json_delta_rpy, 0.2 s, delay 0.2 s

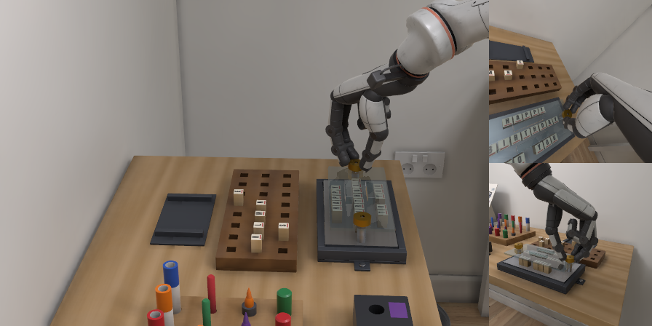R 276 -466 79, 0 -1 -100, 33 -94 1, 16, tips 18 48 175, 34 84 177, 9 87 178, -14 61 79, -31 59 72. Base. Camera 781 586 642, -25 -86 -44, -96 28 -2

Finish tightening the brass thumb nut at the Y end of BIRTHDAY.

{"arm": {"position": {"x": 0.3, "y": 0.8, "z": 0.4}, "rotation": {"roll": 0.0, "pitch": 0.5, "yaw": -1.3}, "grip": 0.00, "thumb": {"thumb_x": 1.9, "thumb_y": 0.2, "thumb_z": 0.0}}}
